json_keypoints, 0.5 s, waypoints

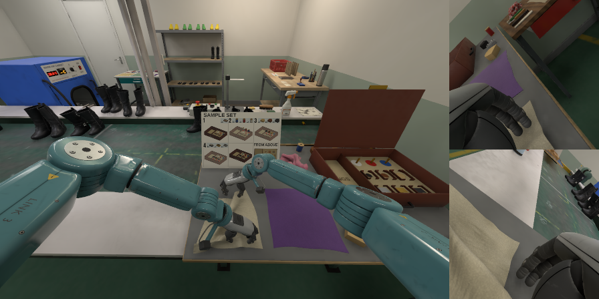R 543 -35 24, 0 0 -100, 25 97 0, 42, tips 15 19 124, 21 75 126, 4 76 125. L 355 -53 23, 0 0 -100, -4 100 0, 47, tips 15 -16 124, 21 -77 126, 4 -78 126. Base. Head 0 37. Camera 131 0 581, 80 0 -60, 0 -100 0
{"right": {"points": [542.5, -35.3, 144.2, 534.7, -65.2, 24.2, 550.4, -5.4, 24.2], "thumb": [15.0, 18.5, 124.3], "index": [21.3, 75.1, 125.5], "middle": [3.9, 75.6, 125.2]}, "left": {"points": [355.4, -52.7, 143.1, 354.0, -19.4, 23.1, 356.4, -86.1, 23.1], "thumb": [15.0, -15.7, 124.4], "index": [21.4, -77.5, 125.5], "middle": [3.7, -77.6, 125.7]}, "base": [0.0, 0.0, 0.000], "head": [0.001, 0.649]}

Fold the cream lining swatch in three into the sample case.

{"right": {"points": [542.6, -35.7, 136.7, 534.8, -65.7, 16.7, 550.5, -5.8, 16.7], "thumb": [15.1, 18.3, 124.3], "index": [21.2, 75.2, 125.5], "middle": [3.9, 76.3, 125.5]}, "left": {"points": [355.5, -52.8, 136.7, 354.0, -19.6, 16.7, 356.4, -86.0, 16.7], "thumb": [14.9, -16.0, 124.4], "index": [21.5, -78.0, 125.5], "middle": [3.7, -78.3, 125.8]}, "base": [0.0, -0.1, 0.000], "head": [0.003, 0.648]}
